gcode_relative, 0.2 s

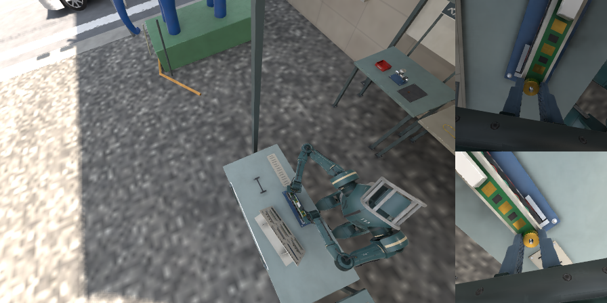R 340 -316 97, 0 0 -100, 91 -42 0, 23. L 340 -84 96, -1 0 -100, -99 -16 1, 23. Base. Camera 813 -80 1743, -7 -45 -89, -92 37 -12

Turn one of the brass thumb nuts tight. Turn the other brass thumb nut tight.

T1 G91 G1 X0.0 Y0.0 Z0.0 A0.0 B0.1 C-0.2 S38.0
T2 G91 G1 X0.0 Y0.0 Z0.0 A0.0 B0.0 C0.0 S39.4
